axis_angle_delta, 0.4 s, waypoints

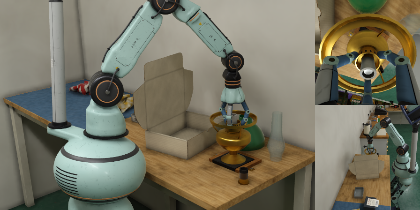R 367 -295 951, 1 -1 -100, -22 -98 0, 52, tips 0 -33 146, 30 17 146, -29 18 146. Base. Camera -1085 -1191 1592, 71 63 -31, 65 -76 -5

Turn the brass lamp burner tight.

position: 0.0 0.0 0.1; rotation: 0.01 0.00 -1.00 55.1; gripper: 3.7; thumb: 0.0 2.7 -1.2; index: -3.2 -1.9 -1.7; middle: 3.3 -2.0 -1.9
base: 0.0 0.0 0.0
